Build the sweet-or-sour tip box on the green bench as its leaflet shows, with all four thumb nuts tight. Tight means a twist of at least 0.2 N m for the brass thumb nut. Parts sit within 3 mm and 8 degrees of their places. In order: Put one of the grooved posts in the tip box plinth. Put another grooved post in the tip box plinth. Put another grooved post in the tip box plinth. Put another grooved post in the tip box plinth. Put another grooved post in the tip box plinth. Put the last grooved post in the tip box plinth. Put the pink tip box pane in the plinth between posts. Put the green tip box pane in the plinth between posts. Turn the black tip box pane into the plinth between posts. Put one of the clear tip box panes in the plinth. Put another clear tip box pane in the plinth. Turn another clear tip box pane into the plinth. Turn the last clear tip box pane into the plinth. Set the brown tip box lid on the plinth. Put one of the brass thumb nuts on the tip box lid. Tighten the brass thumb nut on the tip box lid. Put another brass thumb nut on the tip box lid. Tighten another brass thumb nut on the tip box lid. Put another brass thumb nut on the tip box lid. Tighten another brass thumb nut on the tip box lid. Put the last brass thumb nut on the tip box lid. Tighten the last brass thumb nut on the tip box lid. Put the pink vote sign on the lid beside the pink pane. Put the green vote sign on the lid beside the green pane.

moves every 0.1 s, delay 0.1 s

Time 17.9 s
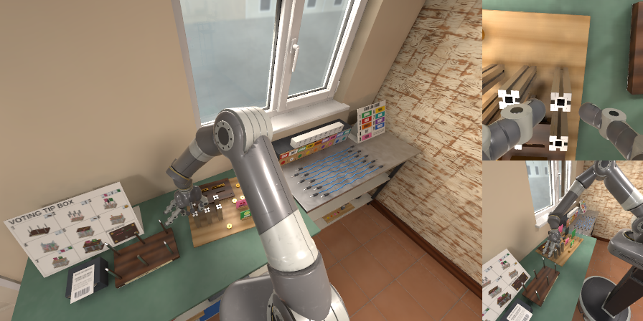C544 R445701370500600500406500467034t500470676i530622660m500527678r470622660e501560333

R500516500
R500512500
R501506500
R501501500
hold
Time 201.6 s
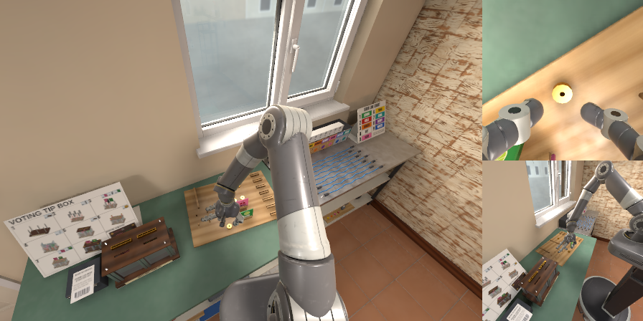C544 R486722368500600500404500526037t500468676i530625657m500529678r470625657e527566344

R499519500
R500519501
R500516500
R500512500
R500506500
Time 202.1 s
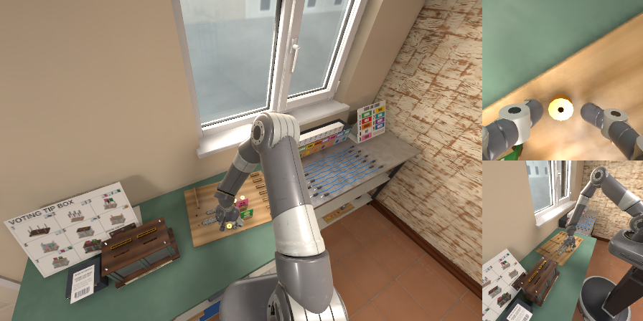C544 R486732368500600500404500526037t500468676i530625657m500529678r470625657e522573348

hold
hold
Rt500508500m500492500
Rt500503500m500495499
R500501500500500500500t500513496i500497503m500481494r500497503
Rt500521492i500493506m500470487r500493506
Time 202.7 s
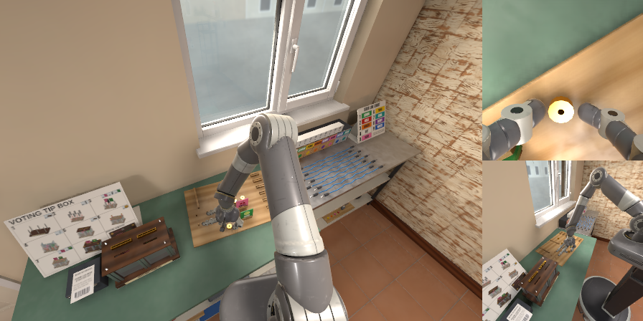C544 R486732368500600500404500526030t500471676i530625657m500525678r470625657e521573349

Rt500523491i500491508m500469486r500491508
Rt500521492i500492506r500492506
R500496500i500492506m500472487r500492506
R500489500i500493505r500493505
R500484500i500497502r500497502
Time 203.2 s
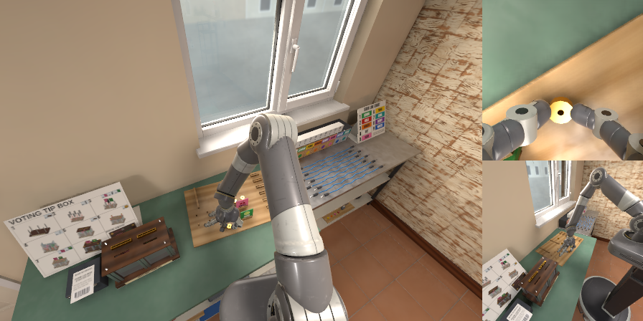C544 R486732368500600500404500526018t500476674i530611668m500518675r470611668e521573348

R501483499
R501487500
R500494501
hold
hold
